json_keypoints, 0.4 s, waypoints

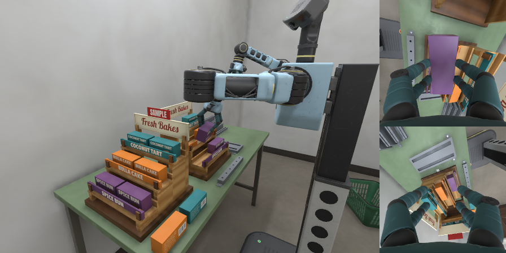R 444 -279 412, 9 23 -97, -93 37 0, 54, tips 18 -35 131, 19 35 131, -19 34 131, -19 -35 131. L 408 114 252, 26 1 -97, 95 16 26, 42, tips 19 29 131, 19 -29 131, -19 -29 131, -19 29 131. Base. Camera 4 895 532, 52 -80 -31, -84 -54 0
{"right": {"points": [432.6, -306.4, 528.1, 477.6, -292.8, 411.7, 409.4, -265.4, 411.8], "thumb": [18.3, -34.9, 130.5], "index": [18.6, 34.8, 130.5], "middle": [-18.6, 34.1, 130.5], "ring": [-18.6, -34.6, 130.9]}, "left": {"points": [376.4, 112.6, 368.2, 437.1, 119.0, 260.4, 378.4, 108.8, 244.3], "thumb": [18.8, 29.2, 130.7], "index": [18.6, -28.7, 131.1], "middle": [-18.6, -28.8, 131.0], "ring": [-18.6, 29.2, 130.9]}, "base": [0.0, 0.0, 0.000]}

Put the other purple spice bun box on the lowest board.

{"right": {"points": [432.3, -305.2, 529.1, 478.1, -292.6, 412.9, 409.4, -265.5, 412.2], "thumb": [18.3, -35.1, 130.5], "index": [18.6, 35.2, 130.5], "middle": [-18.6, 33.2, 130.6], "ring": [-18.6, -34.8, 130.9]}, "left": {"points": [384.7, 70.3, 264.4, 441.2, 70.7, 156.0, 396.3, 71.2, 142.7], "thumb": [18.8, 20.6, 129.0], "index": [18.6, -14.6, 128.1], "middle": [-18.6, -16.2, 128.5], "ring": [-18.6, 15.0, 127.8]}, "base": [0.1, 0.0, 0.000]}
